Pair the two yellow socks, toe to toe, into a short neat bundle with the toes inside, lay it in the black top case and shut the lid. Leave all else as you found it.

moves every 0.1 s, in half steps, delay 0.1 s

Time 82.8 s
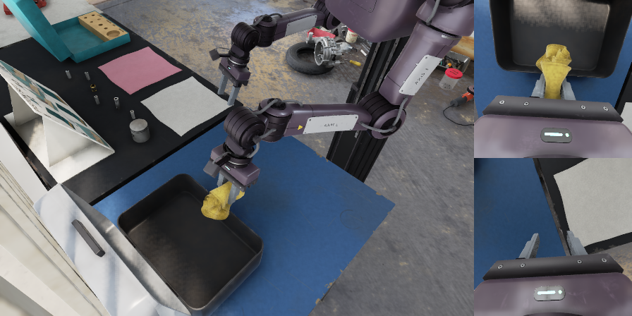C549 R493678467474595485450500586056e582630528 L494670360485598488429497570026e588630397

L445502425500500497500
L456500440500500497500
L470500459
L486500478
L497496493
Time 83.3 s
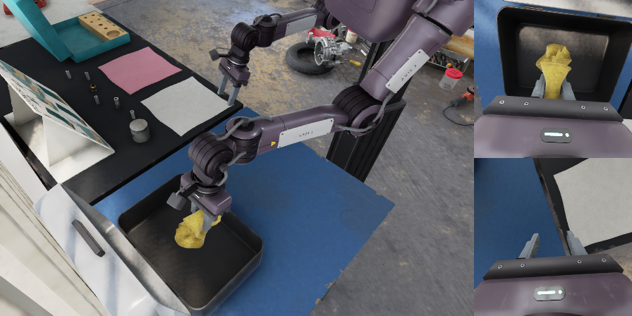C549 R493678467474595485450500586056e582629529 L481671343488599489428499570026e570621390

L503496500
hold
hold
hold
hold
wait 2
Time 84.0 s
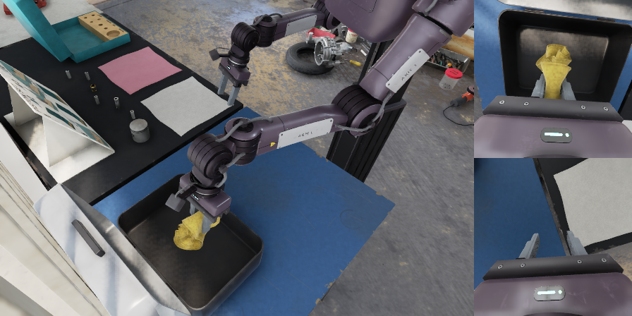C549 R493678467474595485450500586056e582629529 L481670343487598488428499570026e569620389

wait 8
L502524501
L502554501
L503576502
L502582501
L503576502
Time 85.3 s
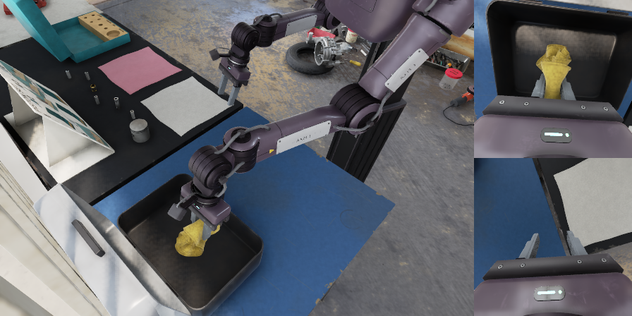C549 R493678467474595485450500586056e582629529 L481681343488599488428499570026e568620391

L503562502
L502548501
L502538501500500500500
L502534504
L502530501500500500540
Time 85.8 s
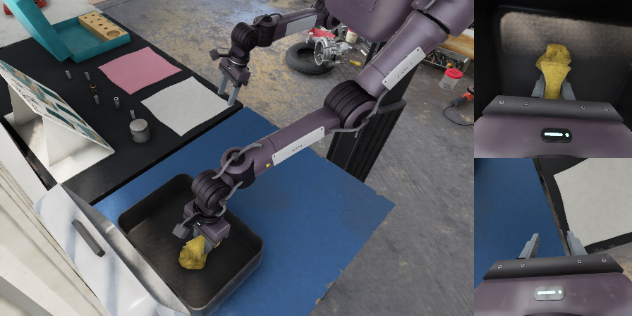C549 R493678467474595485450500586056e582629529 L481698343488599488428499570026e565617390

L502518501500500500540
L504506501500500500540
L506506502500500500540
L504502501500500500540
L504500501500500500540
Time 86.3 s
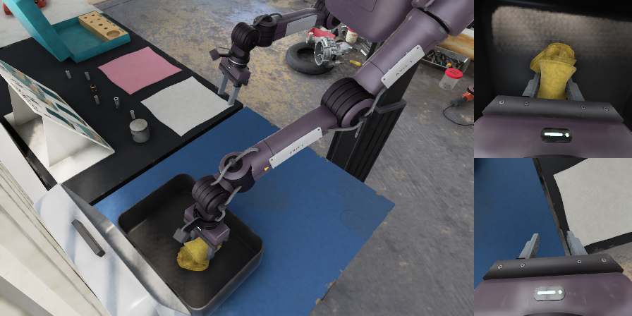C549 R493678467474595485450500586056e582630528 L481703343487598488428499570063e563616389

L505498503500500500540
L503498502
hold
hold
L503494502
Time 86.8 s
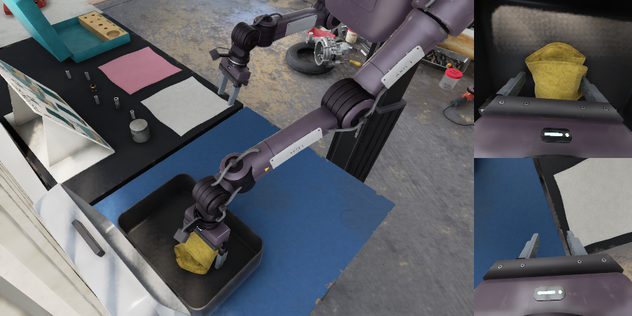C549 R493678467474595485450500586056e582630529 L481703343487599488428499570110e563616389

L505476503
L505456503
L507436505
L509424509
L509422509
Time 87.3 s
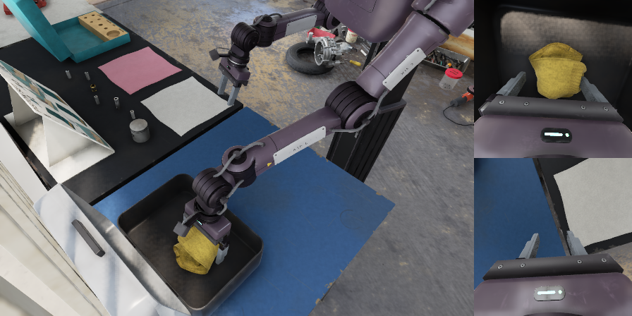C549 R493678467474595485450500586056e582629529 L482694344487598488428499570110e567619391

L507428507
L507444505
L505462503
L503478502
hold
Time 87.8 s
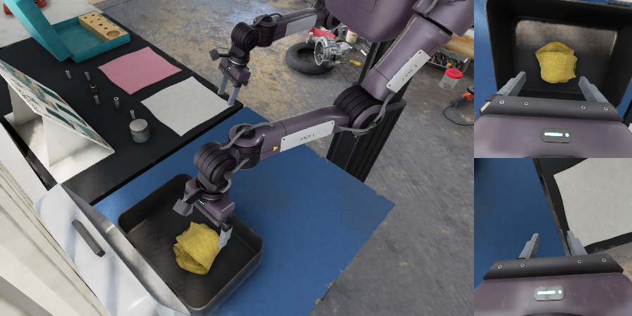C549 R493678467474595485450500586056e582630529 L483677345487598488428499570110e572622392

hold
hold
hold
L496472495494500505500
L491442489486500512500
L488420486480500518500
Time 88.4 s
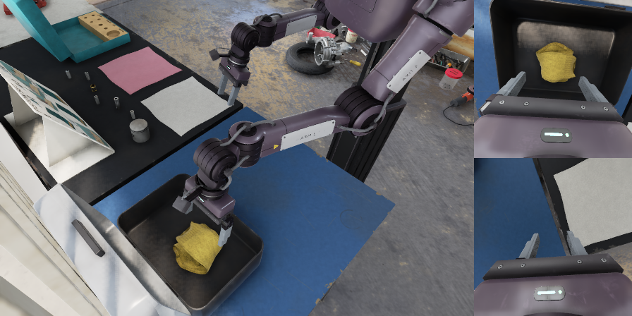C549 R493678467474595485450500586056e582630529 L483674345486598486428499570110e572623391

L485408482478500521500
L484402481477500523500
L482402480476500524500
L478406480476500524500
L476410478477500523500
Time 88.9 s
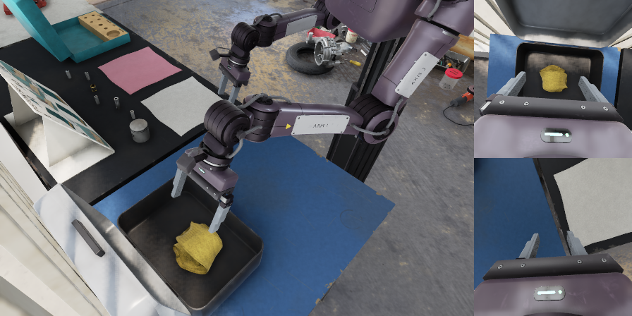C549 R493678467474595485450500586056e582630528 L477647339464587465428499570110e579624385

L468414475477500523500
L462420471478500521500
L449428464480500518500
L438434459483500517500
L430444456484500516500
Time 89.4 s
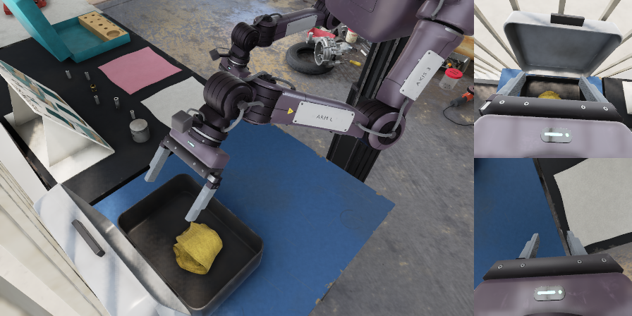C549 R493678467474595485450500586056e582630528 L466625330449569449429499570110e574618377

L431454459486500512500
L444464468488500511500
L463474479491502509500
L485486490
L498494499499500502500
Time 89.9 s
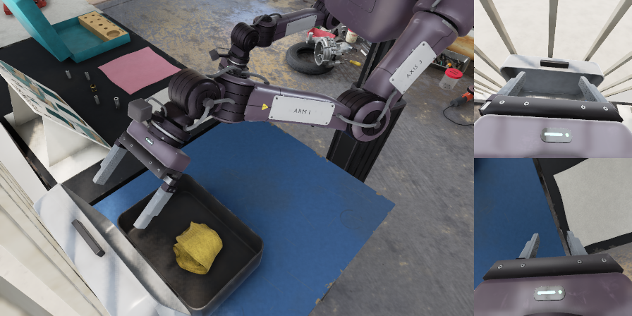C549 R493678467474595485450500586056e582629529 L451616322443558442429500570110e565611376

hold
hold
L486514485
L472530471
L465536466
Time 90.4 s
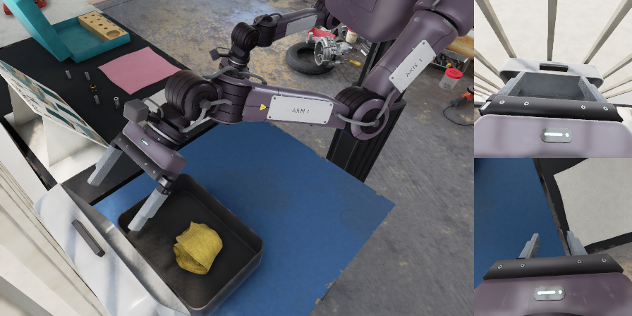C549 R493678468473595485450500586056e582629529 L448617319443558442429500570110e562609376

L465534466500500500497
L469528471
L476522478
L489510488
hold
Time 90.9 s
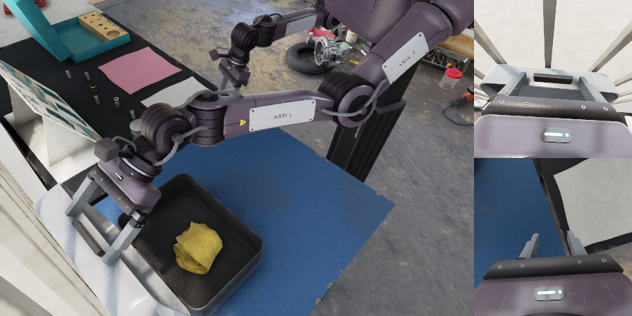C549 R493678467474595485450500586056e582629529 L439626310443558442429500570107e554601376

hold
L503500502500500500460
hold
hold
hold
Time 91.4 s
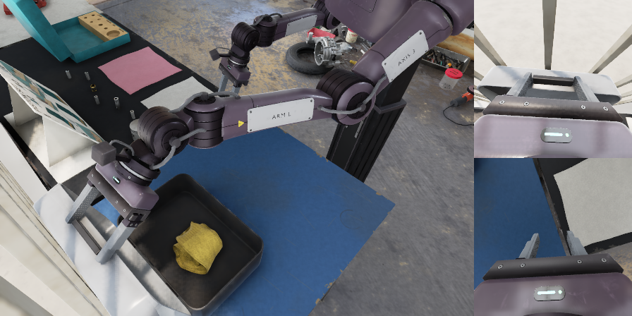C549 R493678467474595485450500586056e582629529 L439626310443558442429500570080e554600376

hold
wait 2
L522494520
L542488541503500500500
L562488561
L575492574505500496500
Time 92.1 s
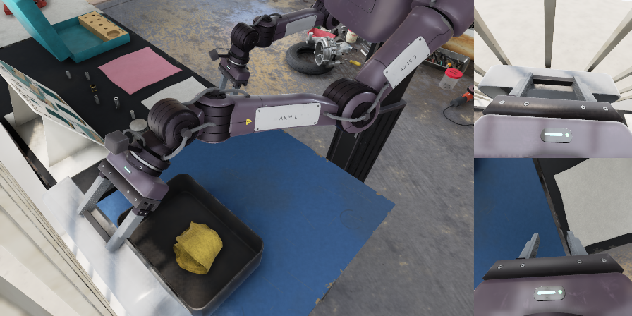C549 R493678467474595485450500586056e582629529 L444624316442557442429500570080e559606377

L579502579506500495500
L577512578506500495500
L575522577506500495500
R500500500 L573532573
L572542572506500495500
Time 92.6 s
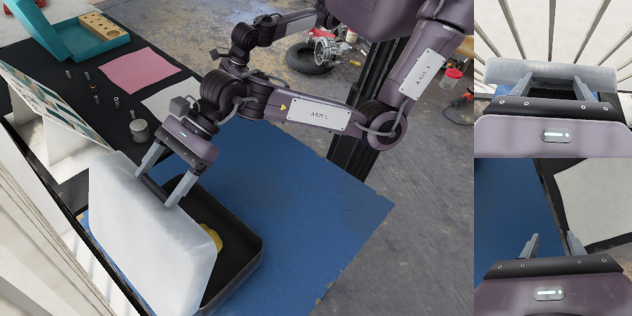C549 R493678467474595484450500586056e582630528 L467626338444560443429500570080e581621376

L568552570
L565560565505500496500
L561568562505500496500
L554574555505500496500
L548582550505500496500
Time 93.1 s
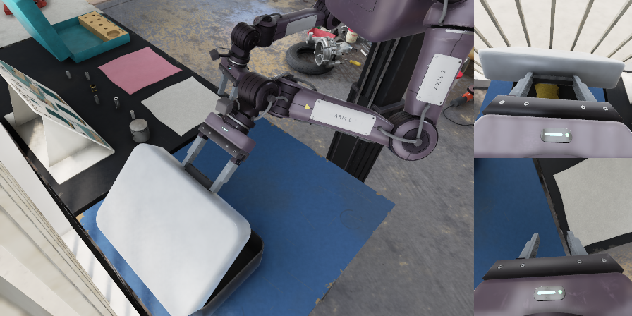C549 R493678468474595484450500586056e582630528 L484643356445563445429500570080e597624373

L542590544505500496500e538516519
L537594538e536516522
L528592529504500498500e531516529
L521584522505500496500e524514529
L514562515
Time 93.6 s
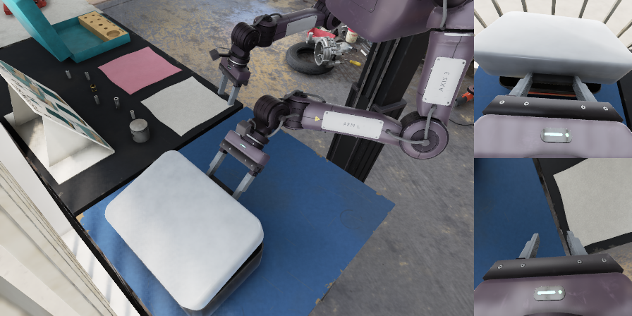C549 R493678468474595484450500586056e582630528 L493665365447565446429500570080e605627377

L509544509
L507532505
L505524503
L505524503
L503524502504500498500
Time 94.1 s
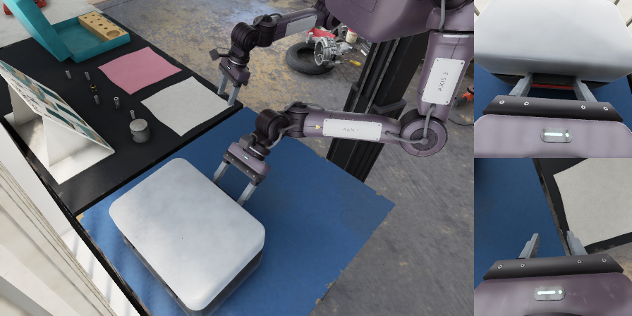C549 R493678468474595484450500586056e582630528 L494676367447566446429500570080e607629381

L503526502
L503528502
L503522502
hold
hold
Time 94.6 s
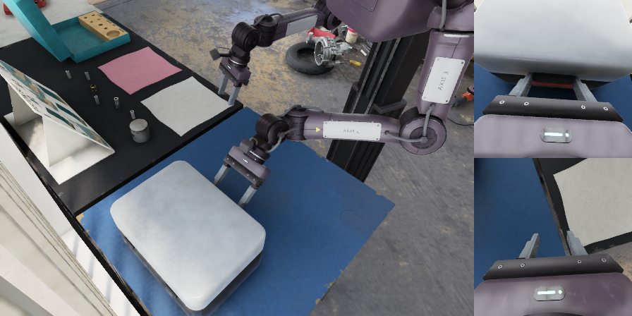C549 R493678468473595484450500586056e581630528 L495680367447565446429499570080e607629383

L503512502503500495530
L503506502
L502502501
L500496500
L503490502
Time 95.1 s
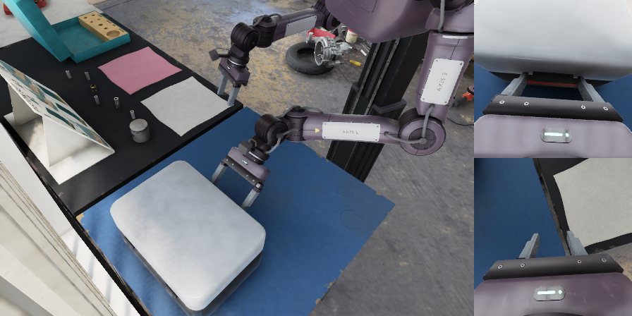C549 R493678467474595485450500587056e581630528 L495680367448567447429500570107e607629383

L508488506
L519476515
L528462522
L541450521502508497500
L552446512506514492500
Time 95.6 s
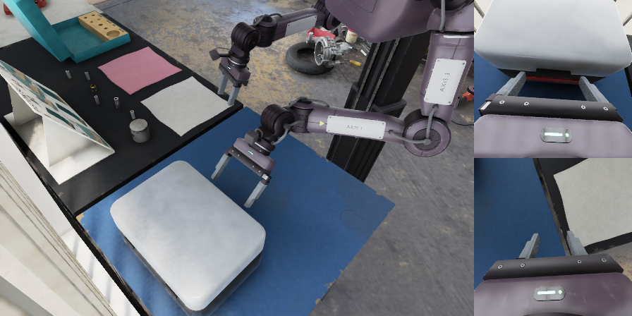C549 R493678468474595485450500586056e582630528 L499674371448568448430500571110e609629382

L560446501510520490500
L562448495511524488500
L560448491511526488500
L557452491509524487500
L552462492505520489500
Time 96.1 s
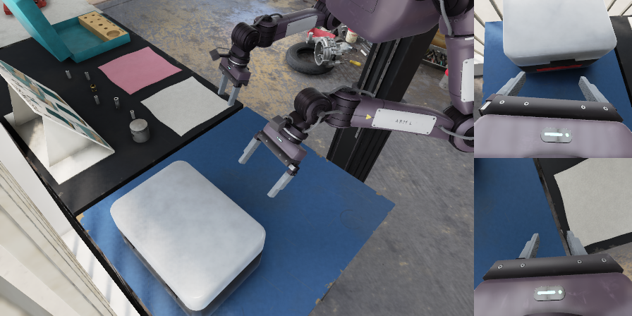C549 R493678467473595485450500586056e582630528 L517658369447578468448499585110e636626390

L537472492503514492500
L521486495503508495500
L507494497
hold
hold
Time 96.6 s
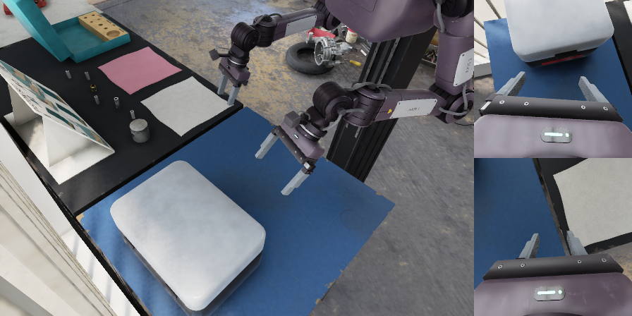C549 R493678468474595484450500586056e581630528 L522654368448581474454499589110e635628410

hold
hold
hold
hold
hold
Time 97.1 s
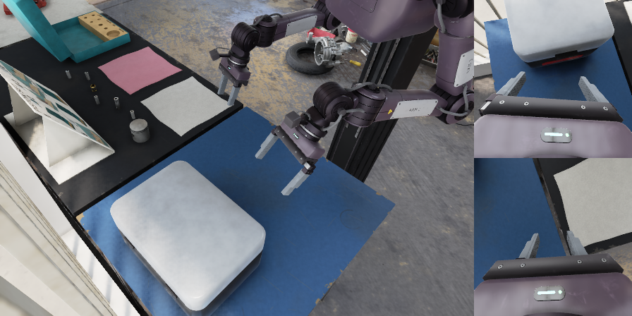C549 R493678467474595485450500586056e582630528 L522654368448581474454499589110e635628409

hold
hold
hold
hold
hold
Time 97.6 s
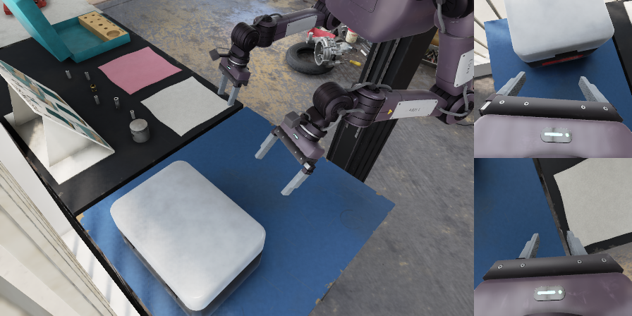C549 R493678467474595485450500586056e582630528 L522654368448581474454499589110e635628409

hold
hold
hold
hold
hold
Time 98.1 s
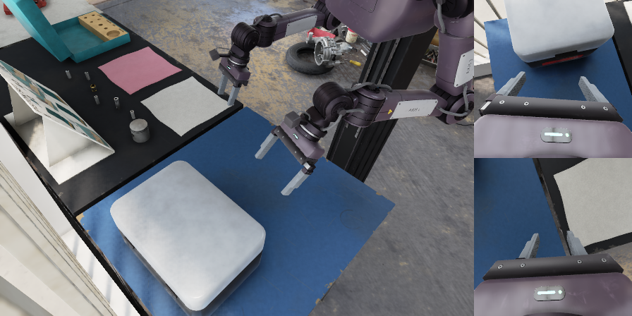C549 R493678467474595485450500586056e582630528 L522654368448581474454499589110e635628409

done
